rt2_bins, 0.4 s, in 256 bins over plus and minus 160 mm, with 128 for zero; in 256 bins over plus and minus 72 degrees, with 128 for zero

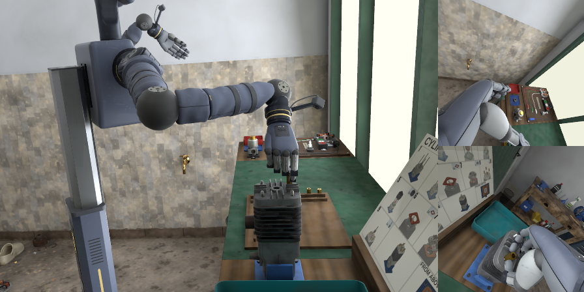R 272 -647 246, 0 1 -100, -51 -86 -1, 9, tips 18 29 108, 20 61 109, 6 45 62, -10 43 56, -22 42 51. L 479 370 555, 64 -54 -55, -44 -84 32, 96, tips 15 12 123, 21 -106 124, 4 -106 125, -13 -107 122, -28 -104 102. Base. Camera -273 -1347 576, 45 86 -26, 88 -48 -7

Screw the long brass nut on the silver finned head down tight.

0 129 126 128 128 127 213 228 128 130 127 127 129 127 128 128 136 128 126 135 129 125 133 128 128 128 128 128 128 0 128 128 128 128 128 128 128 128 128 128 128 128 128 128 128 128 128 128
